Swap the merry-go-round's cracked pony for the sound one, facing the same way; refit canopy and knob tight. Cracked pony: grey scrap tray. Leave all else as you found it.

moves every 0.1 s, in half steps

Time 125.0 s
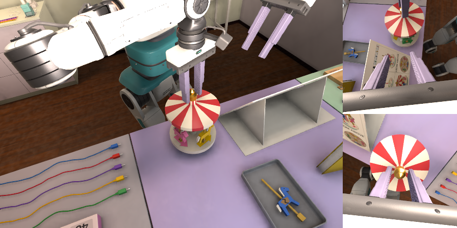C548 R500602354500600500427500432040e433541321 L547582375455584470445500583052e590561460

hold
hold
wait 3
R500508500
R500512500
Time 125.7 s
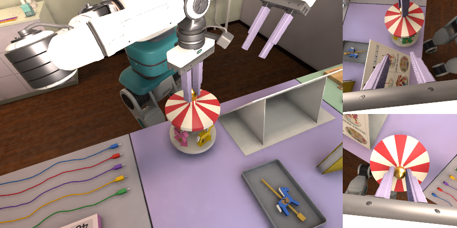C548 R500602354500600500429500430029e433542321 L547582375455584470445500583052e590561460

R500514500
hold
hold
R500514500500534500500
R500514500500570500500
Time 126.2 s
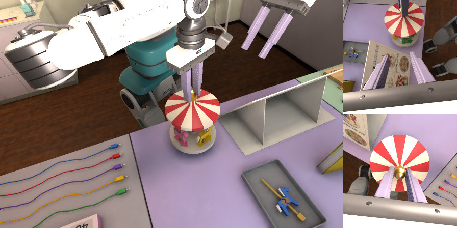C548 R500602354500600499426500432029e433542321 L547582375455584470445500583052e590561460

R500512500502584499500
R498510501501584502500e497490503
R498510501501584502500e497488503
R500500500500500500500
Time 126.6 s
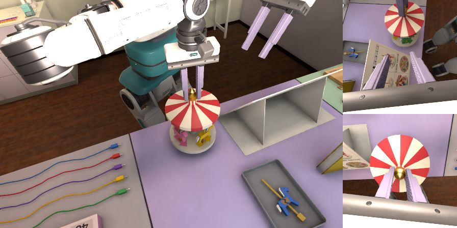C548 R500603354500600500400500494027e433540321 L547582375455584470445500583052e590561460

R500500497
hold
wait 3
R500504500
R500506500500502500500
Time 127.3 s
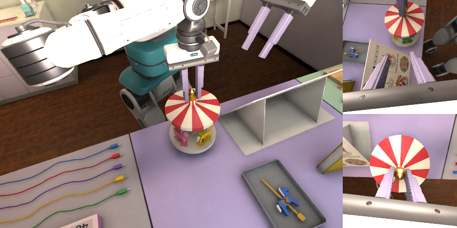C548 R500603354500600500402500479027e433540321 L547582375455584470445500583052e590561460

R500506500500510500500
R500506500500520500500
R500506500500528500500
R500506500500528500500
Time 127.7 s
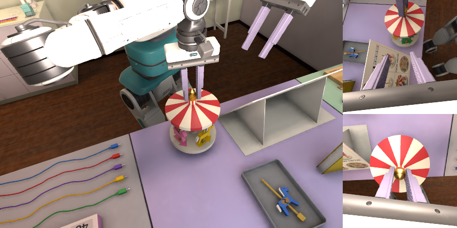C548 R500603354500600499401500489027e433540321 L547582375455584470445500583052e590561460

R500506500501518502500
hold
hold
R500510500
R500512500501506502500
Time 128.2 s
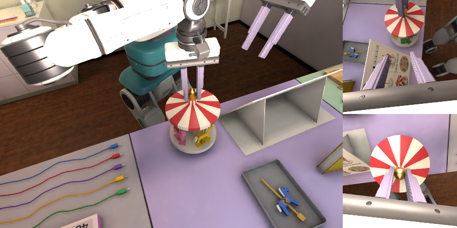C548 R500603354500600500400500496027e433540321 L547582375455584470445500583052e590561460

R500512500501518502500
R500512500501528502500 L502502499
R500512500500522500500
R499512498500512500500
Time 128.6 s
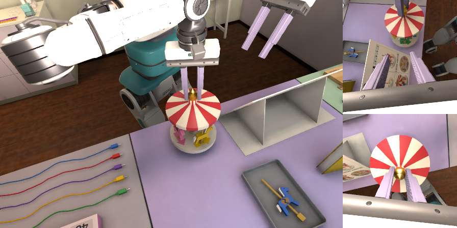C548 R501603354500600500400500507027e433540321 L547582375455584470445500583052e590561460

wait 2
R500506500501502502500
R500500500501500502533
hold
R500500500500500500500
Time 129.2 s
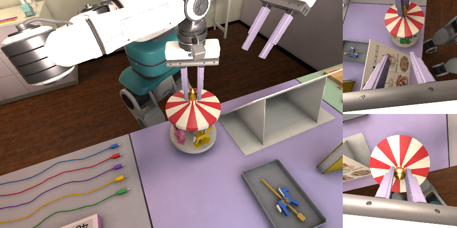C548 R501603354500600500400500507027e433540321 L547582375455584470445500583052e590561460

hold
hold
hold
R500498500
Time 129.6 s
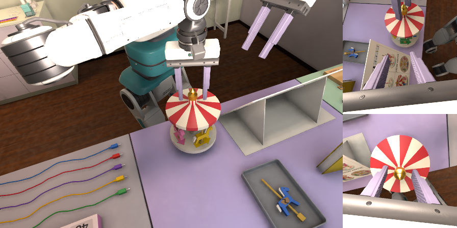C548 R501603354500600500400500507060e433540321 L547582375455584470445500583052e590561460

R500490500
R500480500
R500466500
R499452498
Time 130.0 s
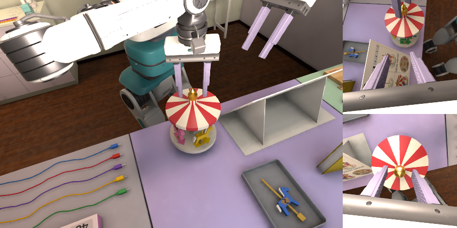C548 R501598354500600500400500507060e433538322 L547582375455584470445500583052e590561460

R490448485496500498500
R479454468489500493500
R463466445483500488500
R450474427477500485500
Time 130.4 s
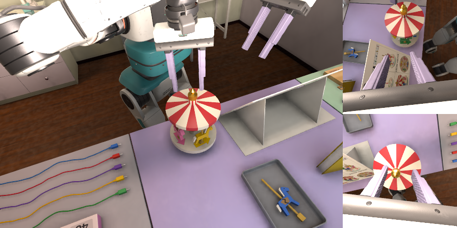C548 R496589347505600492400506507060e425536323 L547582375455584470445500583052e590561460

R444476419474500485500e404516512
R445478421473500486500e405522517
R447478424473500486500e410532520
R451478431476500486500e421534524
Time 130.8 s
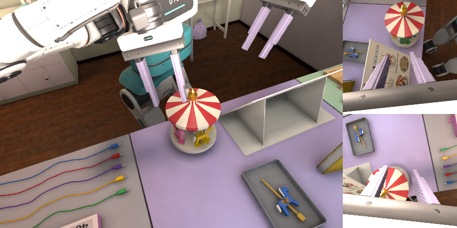C548 R485584331516596475402518505060e404542326 L547582375455584470445500583052e590561460

R464484450482500491500
R480492470491500495500
R493496485496500498500
R496498495497500500500
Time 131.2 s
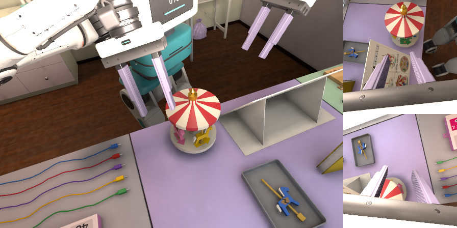C548 R478581322522591465403525502060e395546330 L547582375455584470445500583052e590561460

hold
R500500500
hold
hold
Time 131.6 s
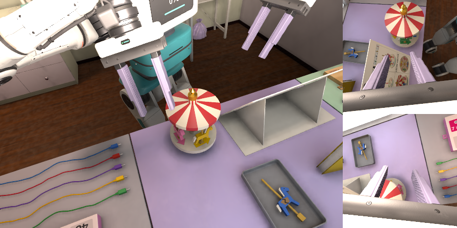C548 R478581321522591464403525502060e395546330 L547582375455584470445500583052e590561460

hold
hold
hold
hold
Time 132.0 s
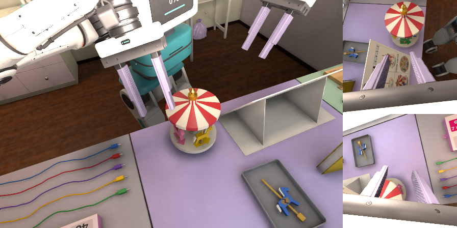C548 R478581321522591464403525502060e395546330 L547582375455584470445500583052e590561460

hold
hold
hold
hold
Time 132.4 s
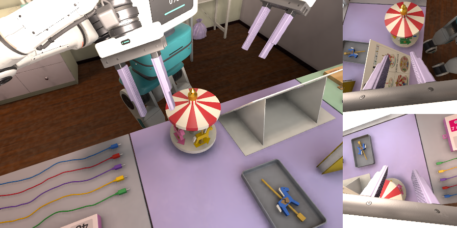C548 R478581321522591464403525502060e395546330 L547582375455584470445500583052e590561460

done
